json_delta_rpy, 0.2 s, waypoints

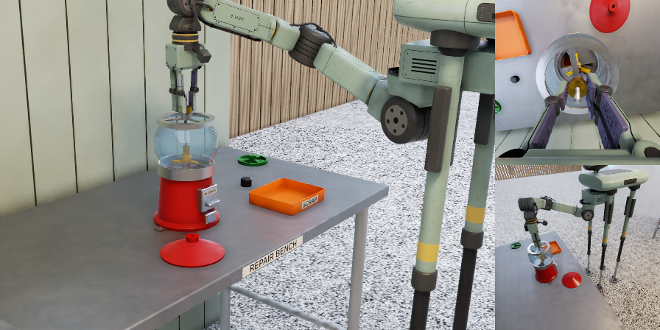R 717 229 303, 0 0 -100, 16 99 0, 27. Base. Camera -368 1381 645, 58 -76 -30, -79 -62 2

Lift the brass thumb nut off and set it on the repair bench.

{"arm": {"position": {"x": 2.4, "y": 0.0, "z": 0.9}, "rotation": {"roll": 0.0, "pitch": 0.0, "yaw": 29.4}, "grip": 0.00}}
